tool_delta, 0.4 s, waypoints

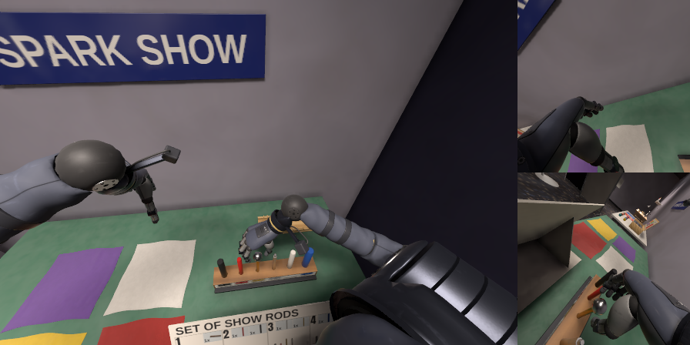R -4 576 260, -3 100 -3, -97 -3 -24, 46, tips 15 17 124, 21 77 126, 4 77 126, -13 78 122, -28 80 109. L -277 347 294, 0 100 0, 50 0 -86, 96, tips 15 12 123, 21 -106 124, 4 -106 125, -13 -107 122, -28 -104 102. Base. Head -30 40. Camera 1551, 0 64 77, 100 0 0

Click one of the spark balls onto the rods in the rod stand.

R502500476503498500501t500500500i500500500m500500500r500500500l500501500 L500500500 B500500500
